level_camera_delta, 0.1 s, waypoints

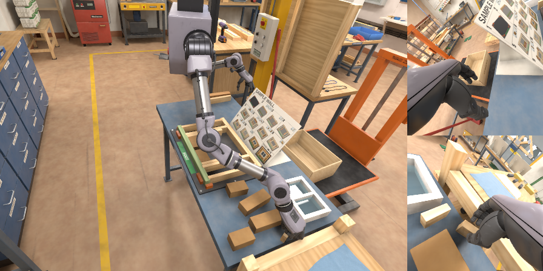R 416 853 455, 0 100 0, 74 1 -67, 27, tips 15 26 124, 22 68 126, 5 68 125, -11 40 66, -27 38 60. L 343 734 1412, 0 100 0, -89 0 46, 71, tips 15 -3 124, 24 -90 125, 5 -90 125, -11 -40 66, -27 -37 60. Base. Camera 894, 5 64 77, 100 -8 0

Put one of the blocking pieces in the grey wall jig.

R501504500500501500501t500500500i500500500m500500500r500500500l500500501 L500500500500500500499t500500500i500501500m500500500r500500499l500500500 B500500500
